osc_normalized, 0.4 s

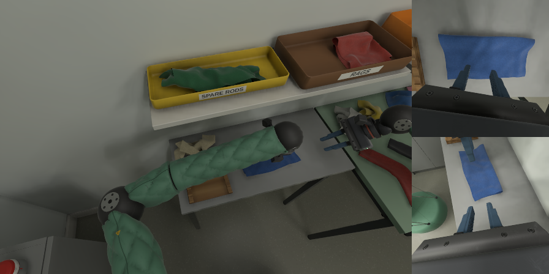R 674 -288 110, 17 64 -75, 98 -6 17, 29. L 693 -74 70, 18 -6 -98, -13 -99 3, 45. Base. Camera 417 211 748, 52 -9 -85, -21 -98 -3

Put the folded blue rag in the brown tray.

[0.000, 0.000, 0.000, 0.000, 0.000, 0.000, 0.48, 0.077, -0.088, -0.118, 0.035, 0.141, 0.173, 0.18, 0.000, 0.000, 0.000]
